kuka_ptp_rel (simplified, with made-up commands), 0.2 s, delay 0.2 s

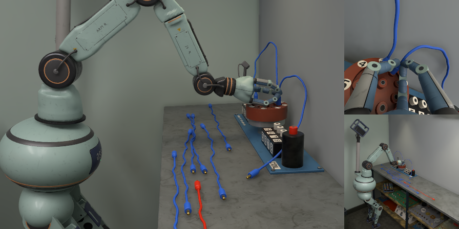R joints -1 38 111 1 -56 87, 683 9 149, 98 1 -20, 2 -100 4, 1, tips 0 -13 145, 4 3 147, -4 6 141. Torso joints 276. Base. Camera 331 -1282 432, 0 97 -25, 100 -1 -5

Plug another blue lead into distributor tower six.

PTP_REL {A1 -0.01, A2 1.32, A3 -0.63, A4 0.00, A5 -0.63, A6 0.00}
GRIP(41.9)
